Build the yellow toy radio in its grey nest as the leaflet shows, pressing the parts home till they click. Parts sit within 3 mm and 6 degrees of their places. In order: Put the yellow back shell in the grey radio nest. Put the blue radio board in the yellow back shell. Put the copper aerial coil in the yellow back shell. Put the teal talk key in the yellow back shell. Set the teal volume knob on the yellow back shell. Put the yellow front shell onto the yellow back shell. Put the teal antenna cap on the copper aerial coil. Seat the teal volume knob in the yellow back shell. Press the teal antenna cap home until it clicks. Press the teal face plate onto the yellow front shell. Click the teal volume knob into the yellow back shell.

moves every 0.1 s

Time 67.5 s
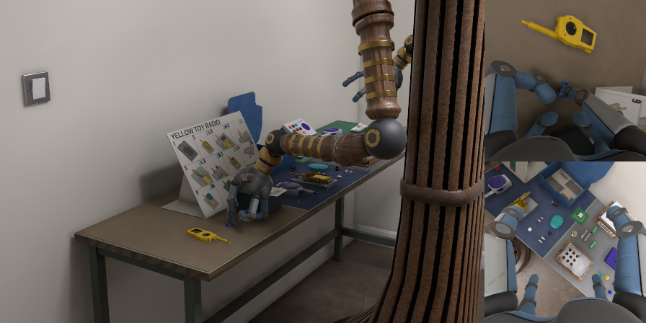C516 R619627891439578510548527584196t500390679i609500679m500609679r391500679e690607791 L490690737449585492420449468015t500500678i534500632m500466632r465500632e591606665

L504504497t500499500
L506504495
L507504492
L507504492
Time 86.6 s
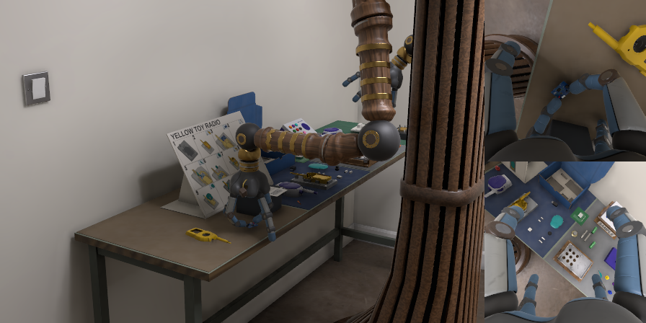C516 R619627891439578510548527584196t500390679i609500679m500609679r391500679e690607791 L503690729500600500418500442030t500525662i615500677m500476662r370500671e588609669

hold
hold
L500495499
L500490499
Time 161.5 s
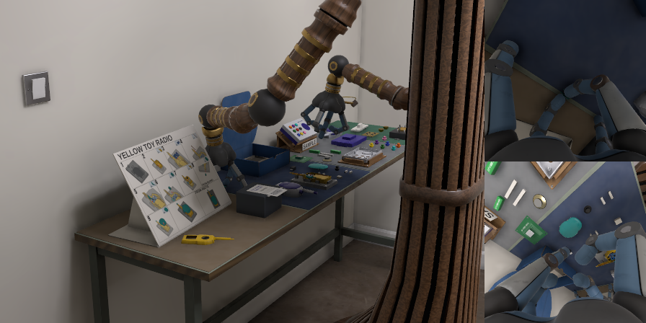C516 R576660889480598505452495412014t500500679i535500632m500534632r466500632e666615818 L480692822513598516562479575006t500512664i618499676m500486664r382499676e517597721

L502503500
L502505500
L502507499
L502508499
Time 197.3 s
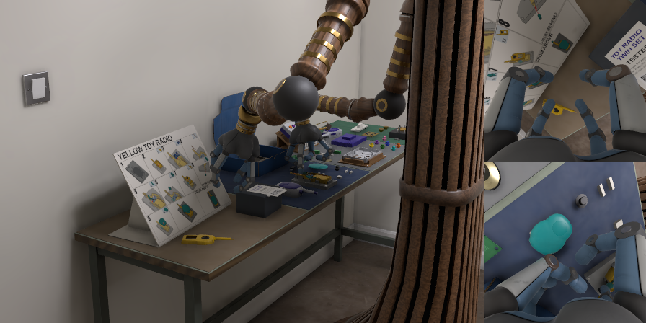C516 R567692879521596484462493408084t500535622i535500632m500638663r466500632e627615818 L484661744468594512557509581076t500550678i545500677m500454677r455500677e532574637

Rm500499500 L484505465504471494500e515500490
Rm500498500 L485505468504471493500e522509496
Rm500498500 L486505470504472493500m500499500e523513500
Rm501497501 L487504472504472493500e520514502
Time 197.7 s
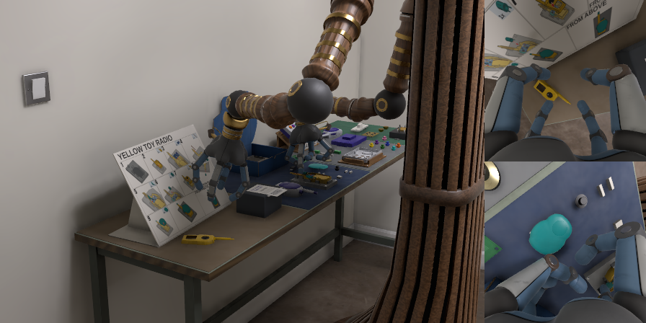C516 R567692879521596484462493408081t500535622i535500632m500636663r466500632e627615818 L477664729474596505517499599087t500553679i552500679m500447679r448500679e541576634

Rm501499500 L488504473504472492500e517515506
Rm501502499 L487504473503472491500e513515509
Rm501504498 L488505474502472491500e509515511
Rm500503499 L488506475501472491500e506515513
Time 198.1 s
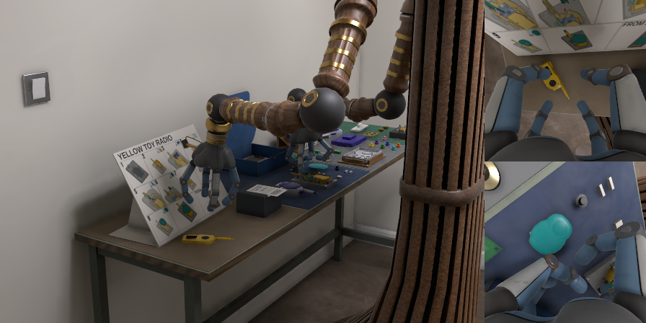C516 R567692879521596484462493408083t500535622i535500632m500637662r466500632e627615818 L472666717487599502473494596087t500553679i553500679m500447679r447500679e548582637

Rm500501501 L488506475501472491500e502514514
L490507478500475492500e502515516
Rm500498502 L492508484500481494500e503517518
Rm500496502 L496510491499488496500
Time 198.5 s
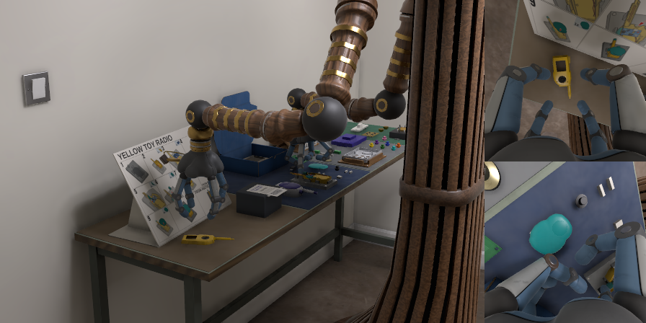C516 R567692879521596484462493408083t500535622i535500632m500638663r466500632e627615818 L467670708499600501439499580087t500553679i553500679m500447679r447500679e550589644

Rm500498500 L499512496499494499500
Rm500500499 L500510499
Rm501498500 L502505500
Rm501501499
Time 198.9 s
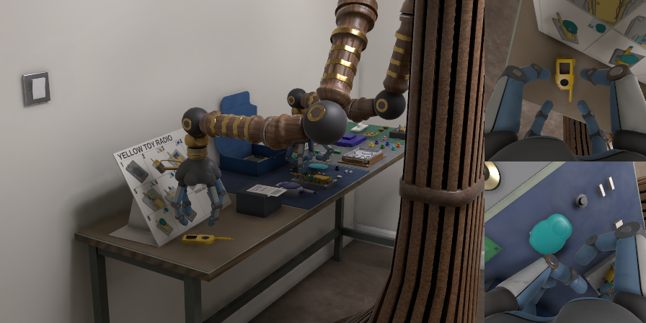C516 R567692879521596484462493408081t500535622i535500632m500635664r466500632e627615818 L466674706500600500435500576087t500553679i553500679m500447679r447500679e550591646

Rm500502499
Rm500504498
Rm500504498
Rm501502499
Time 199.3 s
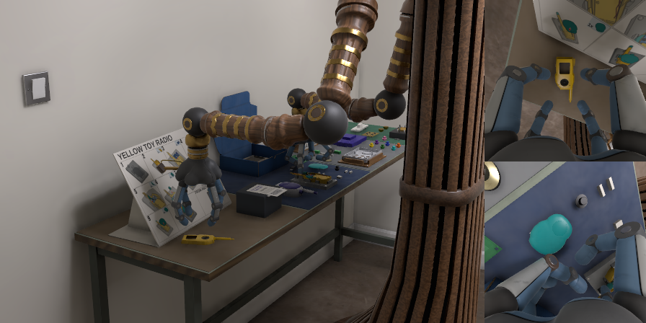C516 R567692879521596484462493408084t500535622i535500632m500638662r466500632e627615818 L467674707500600500435500576087t500553679i553500679m500447679r447500679e550591646

Rm501500501 L501498501
Rm501497502
Rm501494503 L502499501
Rm500496502
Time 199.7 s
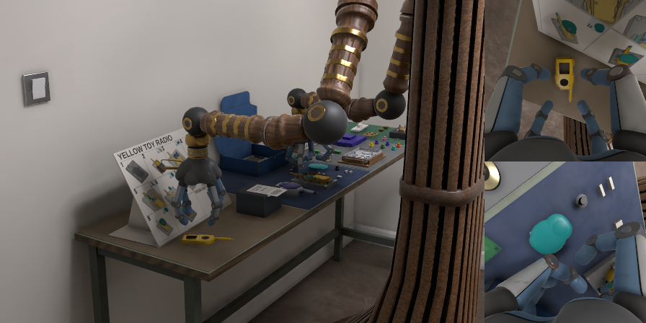C516 R567692879521596484462493408082t500535622i535500632m500636664r466500632e627615818 L467674707500600500435500576087t500553679i553500679m500447679r447500679e550591646

Rm500497501
Rm500499500
Rm500500499 L501503500
Rm500503498 L500509500
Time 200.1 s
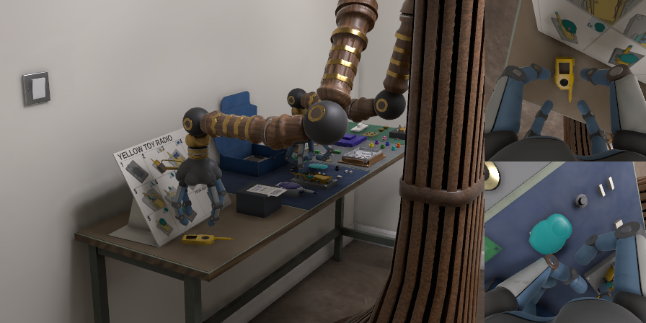C516 R567692879521596484462493408080t500535622i535500632m500634664r466500632e627615818 L467675707500600500435500576087t500553679i553500679m500447679r447500679e550591646

Rm501505497 L499517499
Rm501504499 L499523498e496503506
Rm501502500 L500524499e496503506
Rm501499502 L501522499
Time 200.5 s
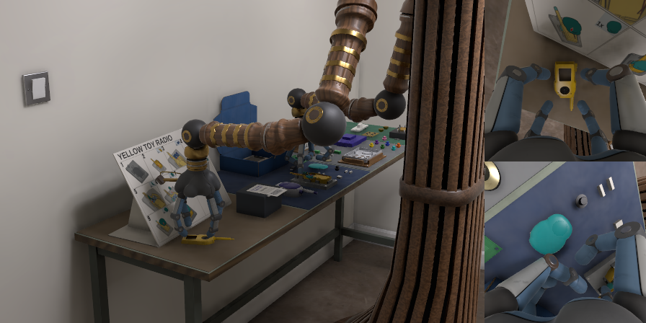C516 R567692879521596484462493408085t500535622i535500632m500639662r466500632e627615818 L466684706500600500435500576087t500553679i553500679m500447679r447500679e550593648

Rm500497503 L501517500
Rm500495503 L501511500
Rm500498500 L501505500
Rm500501498
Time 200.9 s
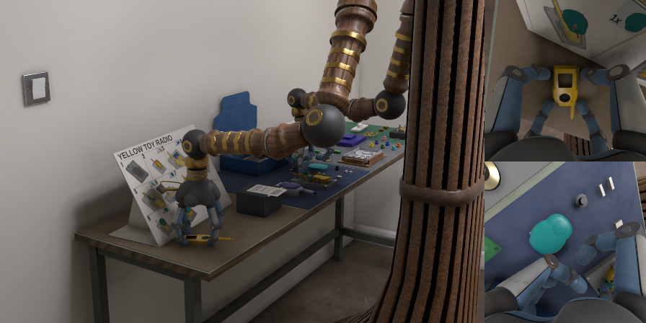C516 R567692879521596484462493408081t500535622i535500632m500635665r466500632e627615818 L466690706500600500435500576087t500553679i552500679m500447679r447500679e550594650

Rm500499499 Li501500500
Rm501498500
Rm501500499 Lr499500500
Rm501504498 Lt500499500i499500500m500501500r501500500
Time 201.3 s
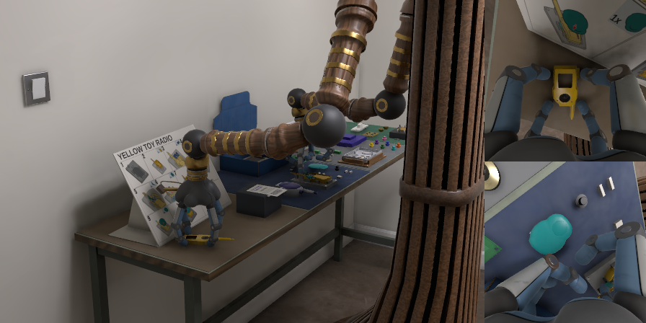C516 R567692879521596484462493408080t500535622i535500632m500634664r466500632e627615818 L466690706500600500435500576087t500553679i553500679m500447679r447500679e550594650

Lt500494500i495500500m500505500r506500500
Rm500502500
Rm500500501 Lt500494500i495500500m500505500r506500500
Rm500499502 Lt500494500i495500500m500505500r506500500
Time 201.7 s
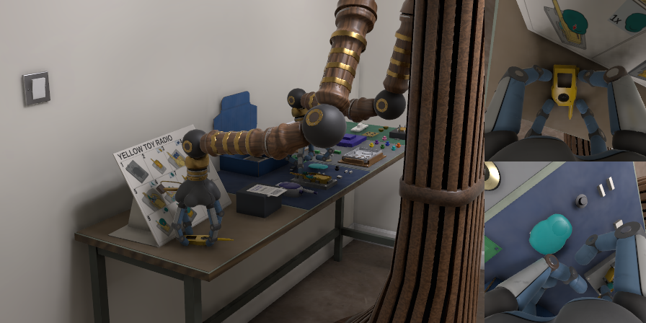C516 R567692879521596484462493408084t500535622i535500632m500638662r466500632e627615818 L466690706500600500435500576076t500547679i548500679m500451679r452500679e550594650

Rm500497503 Lt500494500i495500500m500506500r506500500
Rm500496503 Lt500494500i499500500m500500499r501500500
Rm500496502 Lt500496498i494500498m500506498r506500498
Rm501501498 Lt500491496i485500495m500515495r515500495
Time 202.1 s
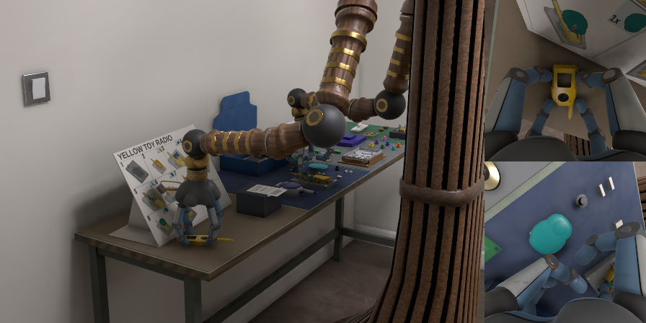C516 R567692879521596484462493408081t500535622i535500632m500635665r466500632e627615818 L466690706500600500435500576072t500543680i547499679m500452679r454500680e550594650

Rm501501498 Lt500486494i477501492m500524492r522500492
Rm501499499 Lt500484494i476501491m499525491r523499491
L502499501r521497492
Rm501500500 Lr517496493
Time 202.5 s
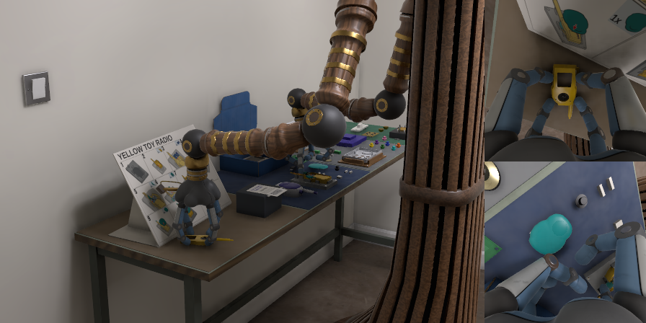C516 R567692879521596484462493408080t500535622i535500632m500634664r466500632e627615818 L466690706500600500435500576068t500542678i544499679m501454679r461503677e550594650

Rm501504498 Li478502491m498524491r514494495
Rm501506497 Li478503491
Rm500507496 L501500500
Rm500506496 Lr514493495
